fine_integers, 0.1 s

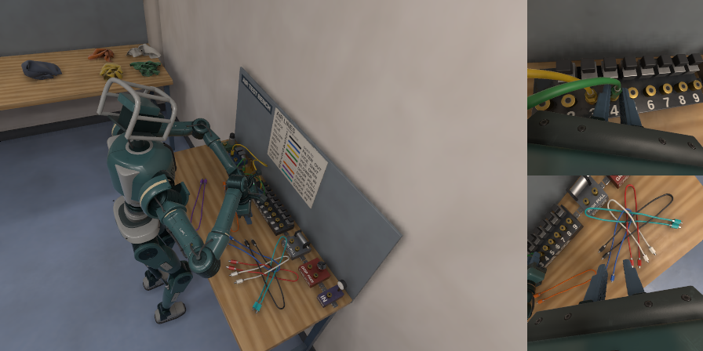R 336 -380 288, 26 -16 -95, -54 -84 0, 27. L 569 -143 75, 66 -24 -71, -34 -94 0, 16. Base. Camera -138 -1034 1344, 44 56 -70, 85 -50 13
33618,-38017,28816,29018,-8419,4501,2675,56902,-14312,7479,27507,-4795,11267,1575,0,0,0

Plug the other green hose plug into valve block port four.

33650,-38029,28790,29020,-8419,4495,2675,56908,-14313,6833,27526,-4795,11223,0,-1,-4,0
